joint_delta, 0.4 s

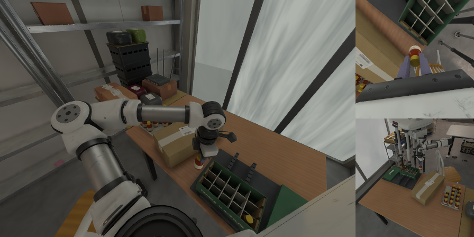R joints -28 105 76 138 70 88 -9, 462 -215 225, 1 0 -100, -98 21 -1, 24. Torso joints 619. Base. Head -21 41. Camera 249 -29 668, 70 -26 -66, -35 -94 0

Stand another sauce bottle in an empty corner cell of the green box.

R580505534564524456425496 B500500500 E501500
